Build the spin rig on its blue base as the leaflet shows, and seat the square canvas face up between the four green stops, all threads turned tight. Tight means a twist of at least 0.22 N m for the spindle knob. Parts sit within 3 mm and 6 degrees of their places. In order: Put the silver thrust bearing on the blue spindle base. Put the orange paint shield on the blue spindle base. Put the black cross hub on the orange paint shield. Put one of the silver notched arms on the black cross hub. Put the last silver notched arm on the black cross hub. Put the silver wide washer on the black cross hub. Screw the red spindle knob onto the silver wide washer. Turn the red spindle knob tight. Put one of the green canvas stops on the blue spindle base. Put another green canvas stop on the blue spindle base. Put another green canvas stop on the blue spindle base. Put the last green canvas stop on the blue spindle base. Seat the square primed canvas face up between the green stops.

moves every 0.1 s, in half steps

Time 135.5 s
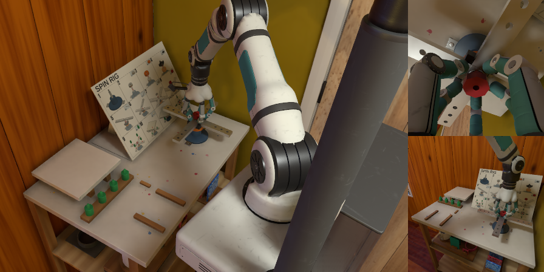C540 R509713536500600500575500566043t500471646i527491647m517524646r483524647l473491646e531583461

R501498498500392500500
R501498498500392500500
R501498498500394500500
R501498498500394500500
R501498498500392500500
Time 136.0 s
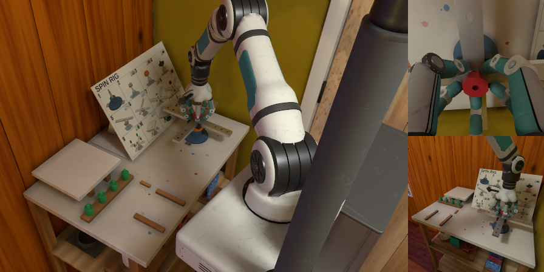C540 R509713536500600500487500599043t500471646i527491647m517524646r483524647l473491646e531584461

R501498498500392500500
R501498498500392500500
R501498496500392500500
R501498496500392500500
R501498498500392500500
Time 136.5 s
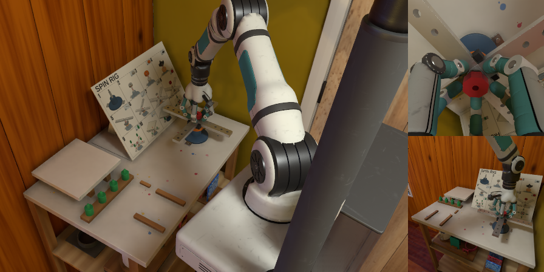C540 R509713536500600500410500543043t500471646i527491647m517524646r483524647l473491646e531583461

R501496498500392500500
R501498498500392500500
R501498498500394500500
R501498498500394500500
R501498498500392500500
